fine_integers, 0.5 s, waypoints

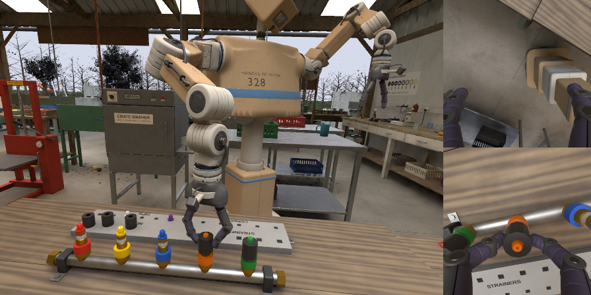R 435 -403 953, 0 0 -100, -72 -70 -1, 28, tips 0 -22 146, 0 22 146. L 303 360 1261, 0 0 -100, 0 -100 0, 126, tips 0 75 146, 0 -74 147. Base. Camera 848 -580 1275, -87 44 -23, 44 90 4
43530,-40285,95318,-28872,12243,-30,2798,0,-2212,14570,0,2246,14619,30344,35986,126059,31406,6,-29,12610,0,7457,14601,0,-7409,14653,0,0,0

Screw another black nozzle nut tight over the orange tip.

43505,-40326,95355,-17900,25871,-25,1275,0,891,13070,0,-2074,12218,30332,35977,126062,31405,6,-17,12610,0,7458,14601,0,-7410,14652,4,15,1
